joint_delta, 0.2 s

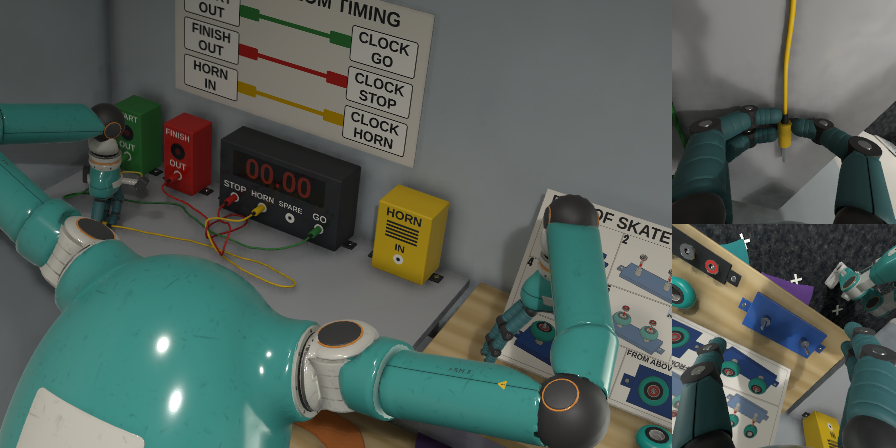R joints 120 125 -65 118 118 -107 -98, 332 -438 145, 0 1 -100, -57 82 1, 126, tips 0 -75 146, 12 74 147, -12 74 147. L joints 97 118 -71 119 104 -81 49, 388 452 -2, -1 5 -100, -92 -39 -1, 10, tips 0 15 129, 12 -10 129, -12 -13 130. Torso joints 344. Base. Camera -851 -671 1051, 76 38 -52, 49 -87 8

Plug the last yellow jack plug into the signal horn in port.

R500499501500500499501500 L497499497502498503500490t500487493i500507497m500512495 B500500500
